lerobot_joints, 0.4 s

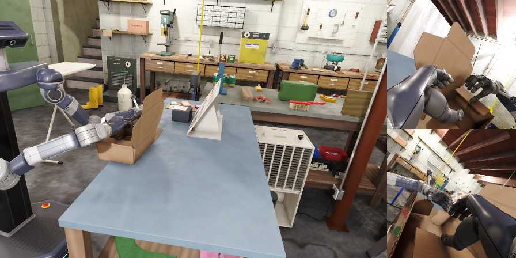R joints 18 67 -55 68 116 -56 -58, 559 91 106, 7 68 -73, 8 73 68, 44, tips 15 18 124, 21 77 125, 4 78 125, -12 78 121, -27 80 109. L joints 53 44 -36 72 118 -75 -6, 547 235 107, -5 -99 -14, -92 10 -38, 63, tips 15 -8 124, 21 -86 126, 4 -86 125, -12 -87 122, -27 -89 109. Torso joints 396. Base. Camera 1120 -826 575, -23 90 -38, 96 27 7
{"right_j1.pos": 18.1, "right_j2.pos": 66.9, "right_j3.pos": -55.2, "right_j4.pos": 67.7, "right_j5.pos": 116.0, "right_j6.pos": -56.1, "right_j7.pos": -57.9, "right_grip.pos": 46, "right_thumb_x.pos": 15.1, "right_thumb_y.pos": 18.0, "right_thumb_z.pos": 124.2, "right_index_x.pos": 20.9, "right_index_y.pos": 77.1, "right_index_z.pos": 125.1, "right_middle_x.pos": 4.3, "right_middle_y.pos": 77.8, "right_middle_z.pos": 125.2, "right_ring_x.pos": -12.2, "right_ring_y.pos": 78.2, "right_ring_z.pos": 121.3, "right_little_x.pos": -27.1, "right_little_y.pos": 80.0, "right_little_z.pos": 109.2, "left_j1.pos": 53.4, "left_j2.pos": 44.0, "left_j3.pos": -35.7, "left_j4.pos": 71.8, "left_j5.pos": 117.9, "left_j6.pos": -75.3, "left_j7.pos": -6.0, "left_grip.pos": 66, "left_thumb_x.pos": 14.8, "left_thumb_y.pos": -7.8, "left_thumb_z.pos": 124.5, "left_index_x.pos": 20.8, "left_index_y.pos": -85.9, "left_index_z.pos": 125.7, "left_middle_x.pos": 3.8, "left_middle_y.pos": -86.4, "left_middle_z.pos": 125.5, "left_ring_x.pos": -12.5, "left_ring_y.pos": -86.9, "left_ring_z.pos": 121.9, "left_little_x.pos": -27.2, "left_little_y.pos": -89.4, "left_little_z.pos": 109.1, "t1.pos": 396.2, "forward.pos": 0.0, "left.pos": 0.0, "turn_left.pos": 0.0}

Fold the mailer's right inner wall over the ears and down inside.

{"right_j1.pos": 18.1, "right_j2.pos": 66.7, "right_j3.pos": -55.2, "right_j4.pos": 67.6, "right_j5.pos": 116.0, "right_j6.pos": -56.2, "right_j7.pos": -58.1, "right_grip.pos": 56, "right_thumb_x.pos": 15.1, "right_thumb_y.pos": 9.3, "right_thumb_z.pos": 124.7, "right_index_x.pos": 20.9, "right_index_y.pos": 77.2, "right_index_z.pos": 125.1, "right_middle_x.pos": 4.4, "right_middle_y.pos": 77.8, "right_middle_z.pos": 125.1, "right_ring_x.pos": -12.2, "right_ring_y.pos": 78.2, "right_ring_z.pos": 121.3, "right_little_x.pos": -27.1, "right_little_y.pos": 79.3, "right_little_z.pos": 109.6, "left_j1.pos": 53.5, "left_j2.pos": 44.9, "left_j3.pos": -36.4, "left_j4.pos": 72.0, "left_j5.pos": 117.2, "left_j6.pos": -75.2, "left_j7.pos": -2.6, "left_grip.pos": 100, "left_thumb_x.pos": 14.7, "left_thumb_y.pos": 12.2, "left_thumb_z.pos": 123.5, "left_index_x.pos": 20.8, "left_index_y.pos": -103.2, "left_index_z.pos": 125.4, "left_middle_x.pos": 3.8, "left_middle_y.pos": -106.3, "left_middle_z.pos": 125.5, "left_ring_x.pos": -12.5, "left_ring_y.pos": -103.8, "left_ring_z.pos": 121.9, "left_little_x.pos": -28.6, "left_little_y.pos": -107.9, "left_little_z.pos": 100.1, "t1.pos": 396.0, "forward.pos": 0.1, "left.pos": -0.1, "turn_left.pos": 0.0}
